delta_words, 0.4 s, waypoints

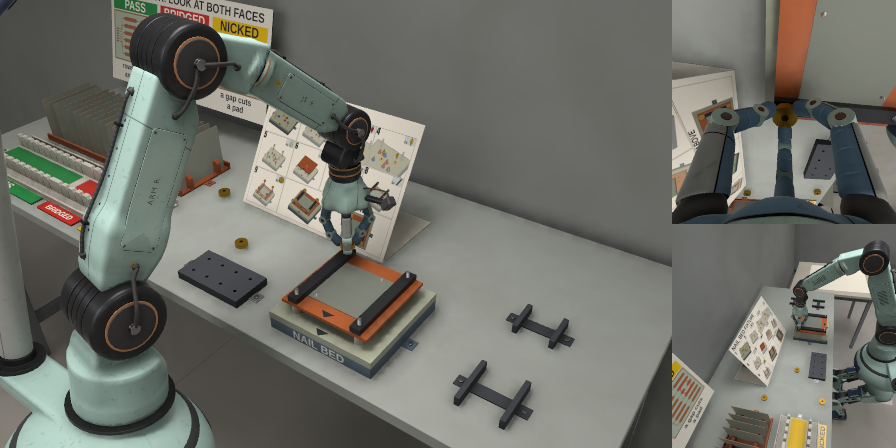R -5 749 1038, 0 100 -1, -88 0 -48, 23, tips 0 -18 146, 18 9 146, -17 11 146. Base. Camera 853, -2 56 83, 100 4 0

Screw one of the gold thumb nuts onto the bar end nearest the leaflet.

R down 5 cw 9 close 15t500511495i484491491m515491492 B500500500
